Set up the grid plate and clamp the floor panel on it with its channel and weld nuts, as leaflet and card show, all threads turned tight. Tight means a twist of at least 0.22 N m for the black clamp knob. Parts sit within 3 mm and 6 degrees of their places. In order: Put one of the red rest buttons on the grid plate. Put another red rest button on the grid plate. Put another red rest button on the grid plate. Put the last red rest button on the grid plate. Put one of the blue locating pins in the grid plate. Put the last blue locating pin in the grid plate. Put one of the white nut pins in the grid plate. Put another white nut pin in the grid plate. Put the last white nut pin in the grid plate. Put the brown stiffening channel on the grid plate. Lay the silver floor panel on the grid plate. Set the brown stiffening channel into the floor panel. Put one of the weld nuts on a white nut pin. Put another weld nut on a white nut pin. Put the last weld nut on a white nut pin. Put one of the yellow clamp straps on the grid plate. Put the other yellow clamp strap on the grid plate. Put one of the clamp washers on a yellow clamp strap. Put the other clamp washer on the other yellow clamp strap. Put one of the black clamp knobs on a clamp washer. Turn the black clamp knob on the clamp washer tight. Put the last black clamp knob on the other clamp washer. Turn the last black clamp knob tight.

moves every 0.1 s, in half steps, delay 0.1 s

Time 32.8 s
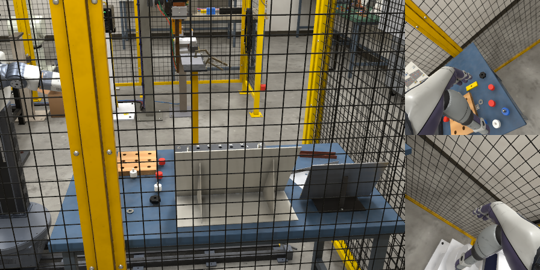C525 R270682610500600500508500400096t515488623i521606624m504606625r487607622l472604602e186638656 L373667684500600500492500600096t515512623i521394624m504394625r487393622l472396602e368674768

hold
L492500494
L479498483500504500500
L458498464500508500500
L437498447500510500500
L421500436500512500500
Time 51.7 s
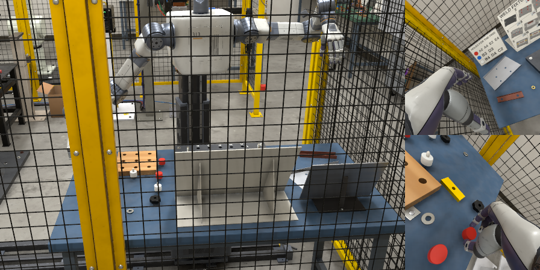C525 R376720658500600500525500403015t515526624i515568626m506543574r490540566l479539560e396676756 L632622711500600500485500599096t515512623i521394624m504394625r487393622l472396602e635615807

Rt500500501i500499499
Rt501506499i501492498m500500499r500500499
Rt501515496i502484495m500500497r500500497l500500498
Rt502523492i503478492l501500497
Rm500500497r500500497
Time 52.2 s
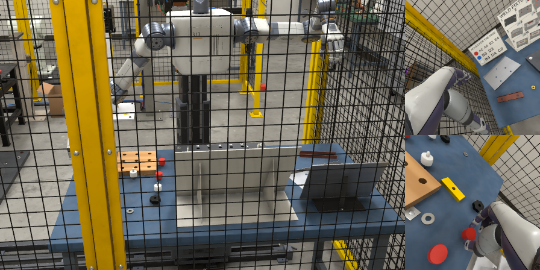C525 R376720658500600500525500403012t515527625i515565625m506543573r490540565l479539559e396676756 L632622711500600500485500599096t515512623i521394624m504394625r487393622l472396602e635615807

R500494500t502523492i504477492m500500497r500500497l501501497
R502478500m500500497r500500497e502502498
R510466499m500500497r500500497l500500498
R528464499m500500497r500500497l500500498
R546474500
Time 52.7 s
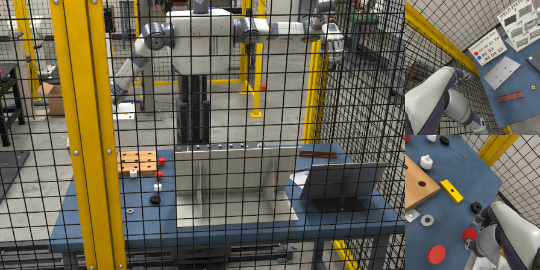C525 R377716658500600500525500403011t515528624i515564625m506544569r490540560l479540555e396676756 L632622711500600500485500599096t515512623i521394624m504394625r487393622l472396602e635615807

R564482499m500500497r500501497l500501498
R582486498
R598486499m500500497l500501498
R610486498500500498500
R614486498t503522493m500501498r499501499l500501499
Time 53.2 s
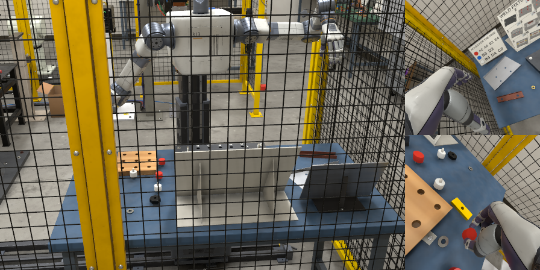C525 R398711658500600500525500403011t514528624i515564625m506544564r491541557l479541552e402680759 L632622711500600500485500599096t515512623i521394624m504394625r487393622l472396602e635614807

R614486498
R614486498e548526490
R612486496r500502499e551526485
R614486496e553526481
R616486498
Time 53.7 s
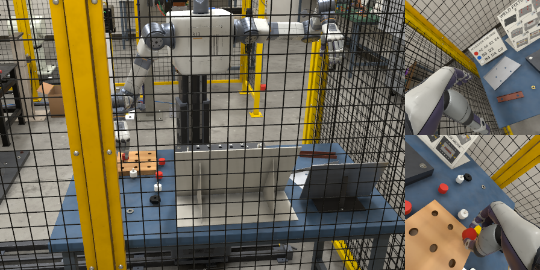C525 R427708657500600500525500403011t515528624i515564625m506545563r490542556l478542551e414687756 L632622711500600500485500599096t515512623i521394624m504394625r487393622l472396602e635614807

R614486498
R614486498
R614486498e551516469
R616486498e536510464
R614484498e526506457
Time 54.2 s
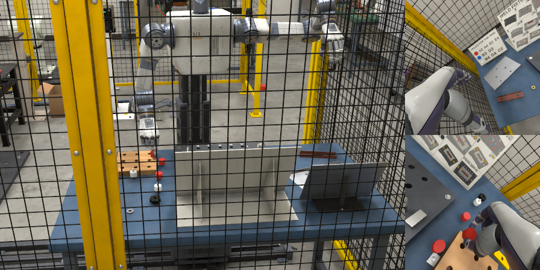C525 R457705656500600500525500403011t515528624i515564625m506545563r490543556l478542551e427691749 L632622711500600500485500599096t515512623i521394624m504394625r487393622l472396602e635614807

R612486498e524502451
R612486498e519500443
R606488499e521498441
R590494499e517496445
R576504498e516496457
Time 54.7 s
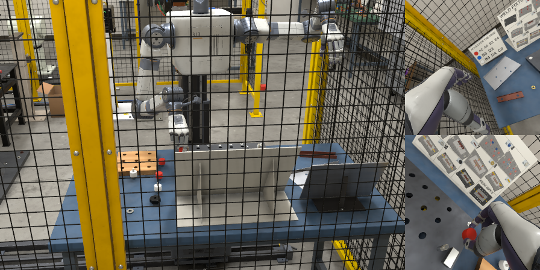C525 R482702656500600500525500403011t515528624i515564625m506545563r490543556l478542551e431691738 L632622711500600500485500599096t515512623i521394624m504394625r487393622l472396602e635614807

R564520499e506494466
R550534499e505496482
R528544501e500500502
R510538499
R502520500
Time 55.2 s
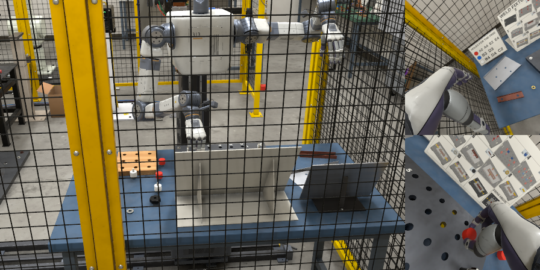C525 R497709656500600500525500403011t515528624i515564625m506545563r490543556l478542551e433690732 L632622711500600500485500599096t515512623i521394624m504394625r487393622l472396602e635614807

hold
hold
R504502504
R508506508502500500500
R506510508
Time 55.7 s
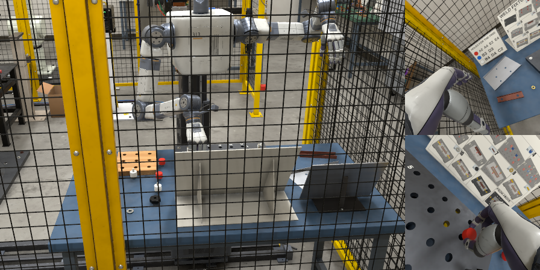C525 R498711656500600501525500403011t515528624i515564625m506545563r490543556l478542551e434691732 L632622711500600500485500599096t515512623i521394624m504394625r487393622l472396602e635615807

R504512504
R502520500
R500524500
R500516500
hold
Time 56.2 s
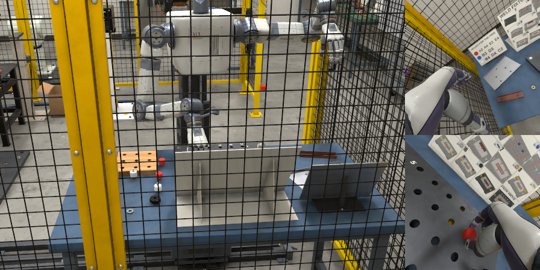C525 R499715657500600501525501403011t515528624i515564625m506545563r490543556l478542551e434691734 L632622711500600500485500599096t515512623i521394624m504394625r487393622l472396602e635615807

R500500500
hold
Rt502517495i502483495
Rt501506499i501494499
R500500500500500502500t500499500i500501500
Rt500497500i500503500
R500502500t500495500i500505500
Rt500494500i500507500m500501503r500498504l501498502
